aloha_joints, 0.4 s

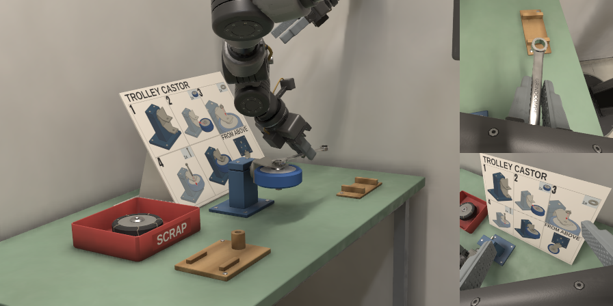R joints 123 -10 135 116 76 -25 -47, 607 -265 367, 66 40 -64, 55 -84 5, 110. L joints 80 9 -116 79 -27 25 -129, 473 -72 127, -30 -64 -71, -90 44 -2, 14. Torso joints 871. Base. Camera -53 1321 472, 44 -87 -22, -89 -45 -4
[1.390, 0.157, -2.028, 1.382, -0.464, 0.438, -2.257, 0.13, 2.141, -0.176, 2.352, 2.033, 1.333, -0.437, -0.822, 1.00, 0.871, 0.000, 0.000, 0.000]

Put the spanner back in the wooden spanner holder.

[1.356, 0.184, -1.978, 1.418, -0.455, 0.319, -2.144, 0.00, 2.139, -0.175, 2.353, 2.029, 1.332, -0.436, -0.819, 1.00, 0.871, 0.000, 0.000, 0.001]
